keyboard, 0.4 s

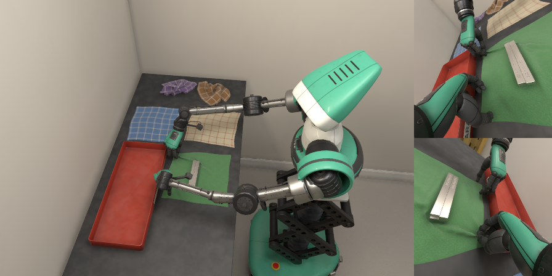R -154 1365 1142, 0 100 0, -53 0 -85, 0, tips 17 46 122, 24 56 125, 3 51 123, -10 43 56, -22 42 51. L -178 1356 944, 1 100 0, 22 0 -97, 53, tips 14 -13 124, 24 -81 125, 7 -81 125, -10 -40 66, -21 -39 60. Base. Camera 2229, 0 74 68, 100 0 0

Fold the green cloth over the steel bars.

L> f5
